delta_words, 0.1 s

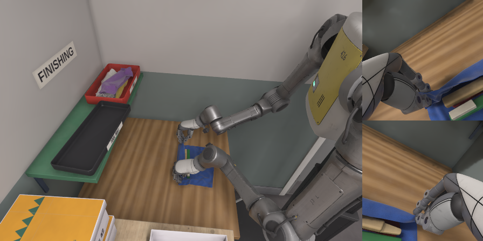R 45 827 766, -12 99 -10, -95 -9 29, 0, tips 18 49 132, 27 59 136, 6 54 133, -12 52 131. L 32 834 549, -8 99 7, 100 8 -4, 0, tips 17 -43 135, 28 -52 135, 6 -51 136, -11 -51 132. Base. Camera 885, 3 66 75, 100 -4 0

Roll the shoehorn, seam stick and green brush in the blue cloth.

R right 8 down 1 near 1t501514494i496486495m500498499r500500500 L right 7t503475491i494513495m500506497r500499500 B500500500
